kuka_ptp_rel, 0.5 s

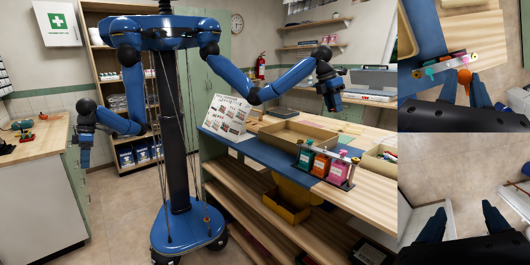R joints 46 -3 134 0 -112 34, 326 -471 181, 22 -23 -95, 96 20 18, 69. L joints 29 45 86 -1 -111 -133, 627 519 325, 31 19 -93, 93 -27 25, 26. Torso joints 796. Base. Camera 1142 -285 555, -87 33 -36, 38 92 -5

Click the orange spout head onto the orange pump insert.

R: PTP_REL {A1 0.19, A2 -0.08, A3 0.08, A4 0.11, A5 0.02, A6 -0.12}
L: PTP_REL {A1 -2.42, A2 -3.01, A3 -13.88, A4 -6.53, A5 6.73, A6 -0.24}
L: GRIP(0.4)
